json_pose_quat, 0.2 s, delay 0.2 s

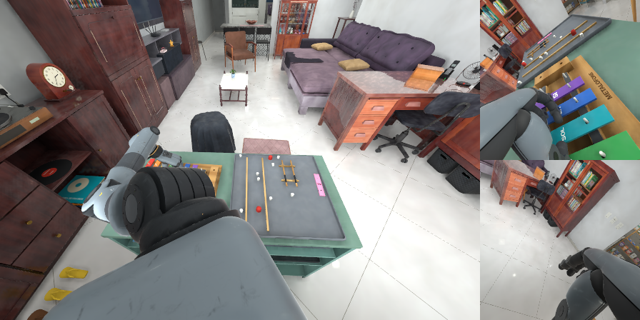R 336 -502 470, 0 0 -100, 100 0 0, 96, tips 17 -13 122, 29 106 123, 6 107 125, -18 107 121. L 45 691 40, -4 0 -100, -92 38 4, 15, tips 17 -24 108, 26 -68 109, 6 -44 73, -13 -40 65. Base. Head 62 46. Camera 88 71 682, 33 61 -72, 88 -47 0
{"right": {"position": [0.336, -0.502, 0.470], "rotation": [0.000, -0.707, -0.707, 0.000], "gripper": 0.096, "thumb": [0.017, -0.013, 0.122], "index": [0.029, 0.106, 0.123], "middle": [0.006, 0.107, 0.125], "ring": [-0.018, 0.107, 0.121]}, "left": {"position": [0.045, 0.691, 0.040], "rotation": [0.014, 0.555, -0.832, -0.012], "gripper": 0.015, "thumb": [0.017, -0.024, 0.108], "index": [0.026, -0.068, 0.109], "middle": [0.006, -0.044, 0.073], "ring": [-0.013, -0.040, 0.065]}, "base": [0.000, 0.000, 0.000], "head": [1.082, 0.802]}

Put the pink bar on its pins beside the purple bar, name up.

{"left": {"position": [0.047, 0.690, 0.060], "gripper": 0.014, "thumb": [0.018, -0.025, 0.107], "index": [0.025, -0.068, 0.109], "middle": [0.006, -0.044, 0.074], "ring": [-0.013, -0.041, 0.066]}}
